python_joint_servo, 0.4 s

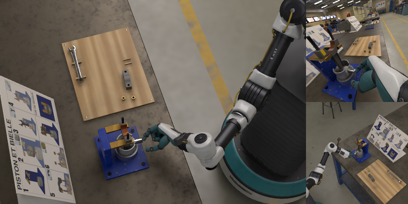R joints 47 -10 56 -66 -85 141, 662 -294 74, 67 -38 -64, -50 -87 0, 14, tips 15 26 125, 15 68 126, 6 43 74, -10 40 66, -21 39 60. Torso joints 271. Base. Camera 1172 132 1751, -34 -28 -90, -67 74 3
arm.servo_j([0.825, -0.174, 0.976, -1.146, -1.490, 2.468])
arm.gripper.move(0.014)
arm.move_thumb(0.015, 0.026, 0.125)
arm.move_index(0.015, 0.068, 0.126)
arm.move_middle(0.006, 0.043, 0.074)
arm.move_ring(-0.010, 0.040, 0.066)
arm.move_little(-0.021, 0.039, 0.060)
torso.move(0.271)
base.move(0.000, 0.000, 0.000)

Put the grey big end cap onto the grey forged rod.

arm.servo_j([0.854, -0.159, 0.924, -1.132, -1.475, 2.487])
arm.move_thumb(0.015, 0.025, 0.125)
arm.move_index(0.015, 0.067, 0.126)
arm.move_little(-0.021, 0.039, 0.059)
base.move(0.000, 0.000, 0.001)
